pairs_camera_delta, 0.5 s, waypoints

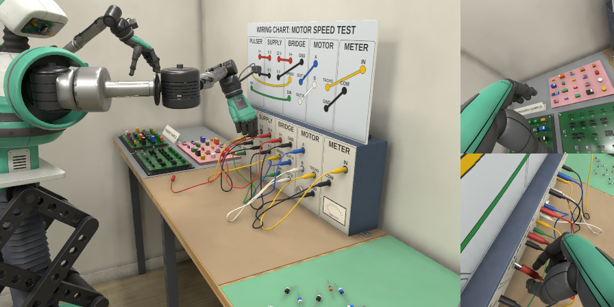R 69 -70 1306, 15 71 68, 40 59 -70, 6, tips 15 31 124, 15 62 125, 6 43 74, -10 40 66, -22 39 60. L -319 -308 1466, 1 95 31, -70 23 -67, 96, tips 15 12 123, 21 -106 124, 4 -106 125, -13 -107 122, -28 -104 102. Base. Camera 510, -1 -95 -31

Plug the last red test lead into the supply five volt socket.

R: position x=-1 y=+1 z=+1 grip=-6 thumb thumb_x=+0 thumb_y=+5 thumb_z=+0 index index_x=+0 index_y=-4 index_z=+0 middle middle_x=+0 middle_y=+1 middle_z=+0 ring ring_x=+0 ring_y=+1 ring_z=+0 little little_x=+0 little_y=+0 little_z=+0 | L: position x=+0 y=+0 z=+0 | base forward=+0 left=+0 turn_left=+0.0
